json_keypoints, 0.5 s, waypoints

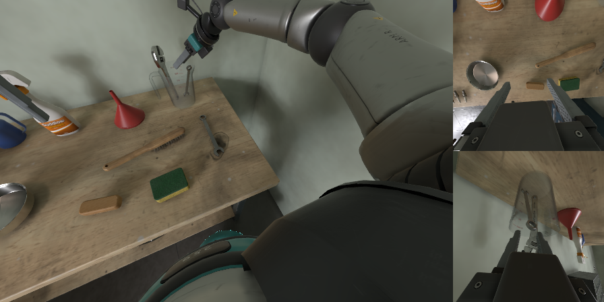R 651 -93 165, 54 51 -66, -68 73 2, 35. L 409 260 234, 0 0 -100, 0 -100 0, 80. Camera 75 -28 434, 51 -21 -83, -39 -92 0
{"right": {"points": [585.5, -154.6, 244.7, 669.2, -112.9, 164.6, 632.1, -72.8, 165.5]}, "left": {"points": [409.5, 260.5, 354.5, 409.4, 210.4, 234.5, 409.4, 310.4, 234.4]}}

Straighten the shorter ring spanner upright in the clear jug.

{"right": {"points": [540.2, -151.3, 268.4, 628.9, -142.6, 183.5, 610.2, -91.3, 186.8]}, "left": {"points": [409.5, 260.6, 354.4, 409.5, 210.5, 234.4, 409.5, 310.5, 234.4]}}
